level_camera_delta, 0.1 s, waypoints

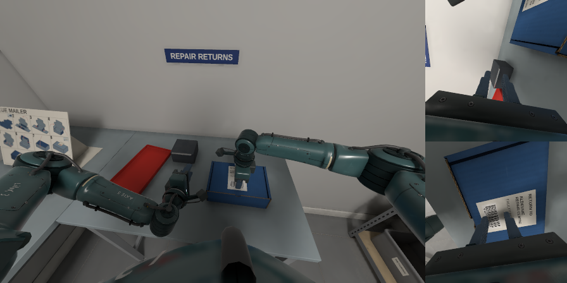R 103 489 332, -1 100 0, 14 0 99, 35. L -91 439 345, 15 27 95, -2 96 -27, 25. Base. Head 7 40. Camera 579, 0 65 76, 100 0 0

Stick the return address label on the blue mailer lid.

R500507501500499500501 L486498511501500500500 B500500500 E498497
